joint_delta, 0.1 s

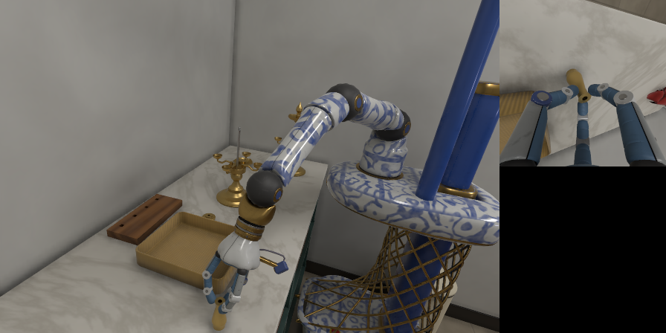R joints -59 68 11 57 -14 31 4, 373 647 69, 16 39 -91, 36 83 42, 19, tips 0 -16 147, 16 9 147, -16 9 147. Torso joints 575. Base. Camera 203 1038 555, 30 -87 -39, -93 -35 7

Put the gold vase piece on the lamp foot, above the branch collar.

R500500500500500500500484t500506496i492495495m509495495 B500500500
